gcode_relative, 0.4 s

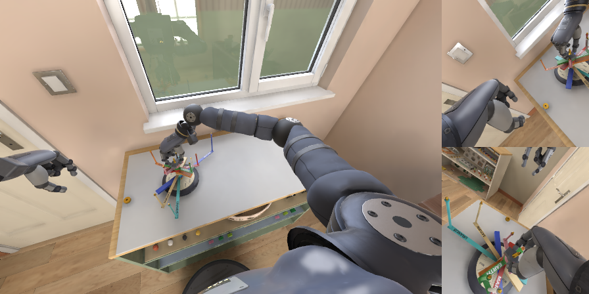R 542 -26 147, -7 4 -100, 21 98 2, 15, tips 14 25 125, 15 66 125, 6 45 62, -10 43 56, -22 42 51. L 501 252 270, 2 -1 -100, -94 33 -2, 20, tips 15 -22 125, 15 -72 126, 6 -43 74, -10 -40 66, -21 -39 60. Base. Head -26 46. Camera 123 -35 624, 63 -30 -72, -43 -90 0

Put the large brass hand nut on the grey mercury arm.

T1 G91 G1 X0.3 Y-0.1 Z-0.5 A0.0 B0.0 C0.0 S21.2
T1 M100 (thumb) 0.5 -1.3 0.0
T1 M100 (index) 0.0 2.8 0.0
T1 M100 (middle) 0.0 -0.3 9.0
T1 M100 (ring) 0.2 -2.8 7.5
T1 M100 (little) 0.1 -2.0 6.2
T2 G91 G1 X0.0 Y0.0 Z0.0 A0.0 B0.0 C0.0 S20.2
